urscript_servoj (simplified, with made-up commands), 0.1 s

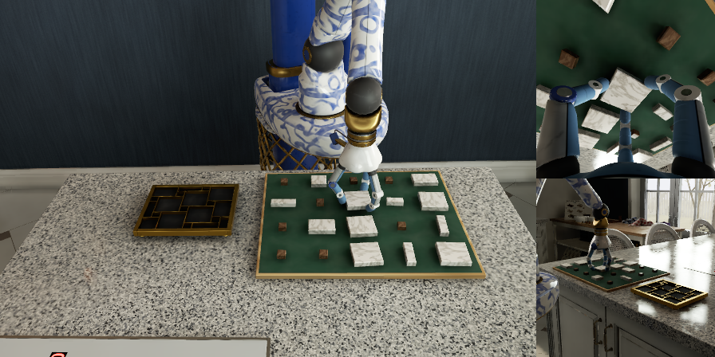R joints -6 28 -24 116 19 39 -102, 459 -94 32, 1 1 -100, 30 95 1, 59, tips 0 -35 146, 34 19 147, -34 19 147. Torso joints 523. Base. Camera 1227 -547 694, -79 25 -56, 33 94 -5
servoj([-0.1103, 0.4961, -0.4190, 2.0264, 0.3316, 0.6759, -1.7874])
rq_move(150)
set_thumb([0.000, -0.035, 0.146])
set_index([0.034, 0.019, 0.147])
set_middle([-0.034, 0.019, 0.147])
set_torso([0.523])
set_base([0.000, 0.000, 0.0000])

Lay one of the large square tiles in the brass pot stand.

servoj([-0.1115, 0.4609, -0.4468, 2.0293, 0.3156, 0.7094, -1.7995])
rq_move(176)
set_thumb([0.000, -0.026, 0.144])
set_index([0.018, 0.012, 0.142])
set_middle([-0.017, 0.011, 0.142])
